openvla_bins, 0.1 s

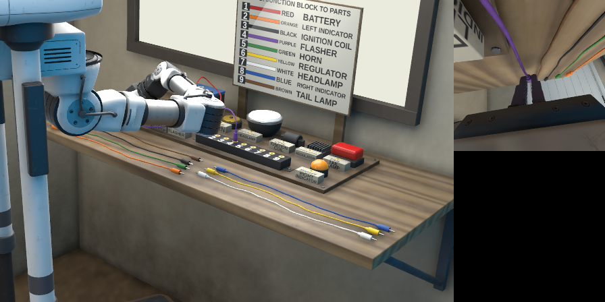R -323 -110 2162, -69 48 55, -45 30 -84, 10. Base. Camera 727, 5 -93 -36

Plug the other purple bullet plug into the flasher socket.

133 119 123 125 122 117 0 128 128 128
